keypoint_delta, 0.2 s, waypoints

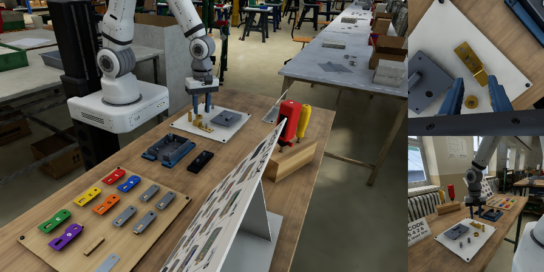R 1 417 876, 0 100 0, -95 0 -33, 34. Base. Camera 490, 1 52 86, 100 -2 0

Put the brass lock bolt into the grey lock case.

R488512507486501522516500477 B500500500
